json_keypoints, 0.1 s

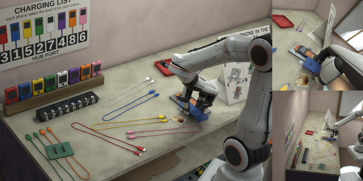R 356 -269 50, 0 2 -100, -36 -93 -2, 45, tips 21 36 177, 34 103 178, 9 103 178, -14 61 80, -31 59 72. Camera -144 1156 1139, 39 -72 -57, -85 -52 8
{"arm": {"points": [355.7, -270.7, 169.8, 367.7, -238.4, 50.3, 344.3, -299.4, 49.3], "thumb": [21.0, 36.0, 176.6], "index": [34.1, 102.9, 178.0], "middle": [8.7, 102.6, 178.1], "ring": [-14.1, 61.4, 79.5], "little": [-31.1, 59.5, 71.7]}}

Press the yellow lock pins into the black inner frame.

{"arm": {"points": [357.0, -272.0, 176.4, 366.5, -245.7, 57.0, 348.6, -292.6, 55.9], "thumb": [25.2, 75.6, 163.5], "index": [32.1, 83.4, 173.8], "middle": [8.0, 83.6, 172.0], "ring": [-14.2, 61.5, 79.4], "little": [-30.7, 59.5, 71.7]}}
